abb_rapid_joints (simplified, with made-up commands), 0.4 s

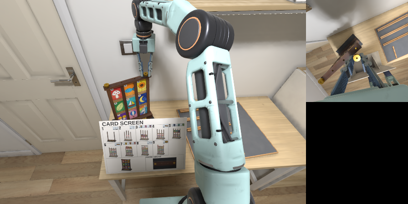R joints 2 46 31 58 -22 81 -151, 635 134 393, 0 0 -100, -10 -99 0, 25. Torso joints 444. Base. Camera 0 130 832, 69 -4 -72, -5 -100 0
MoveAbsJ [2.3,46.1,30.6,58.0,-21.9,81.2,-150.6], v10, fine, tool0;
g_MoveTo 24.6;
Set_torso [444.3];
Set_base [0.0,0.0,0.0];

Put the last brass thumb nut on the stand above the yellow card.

MoveAbsJ [0.9,49.1,30.8,50.9,-23.1,84.6,-155.0], v80, fine, tool0;
g_MoveTo 0.0;
